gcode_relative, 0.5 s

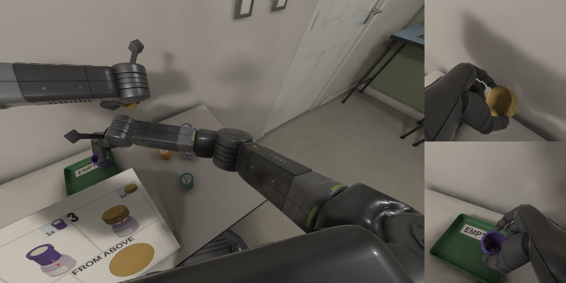R 451 323 78, -25 50 -83, 90 44 0, 27, tips 15 18 124, 16 74 125, 6 45 63, -10 42 57, -22 41 52. L 568 180 221, 54 -4 -84, -28 -95 -13, 34, tips 14 -12 124, 16 -77 125, 6 -45 62, -10 -42 56, -22 -42 51. Base. Camera 90 -13 567, 58 -13 -81, -21 -98 1

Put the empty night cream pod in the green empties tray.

T1 G91 G1 X0.5 Y8.0 Z-21.7 A-0.2 B0.1 C-0.3 S11.0
T1 M100 (thumb) 1.3 0.4 0.9
T1 M100 (little) -0.4 1.0 -0.9
T2 G91 G1 X-0.2 Y-0.6 Z0.2 A0.0 B0.0 C0.0 S19.5
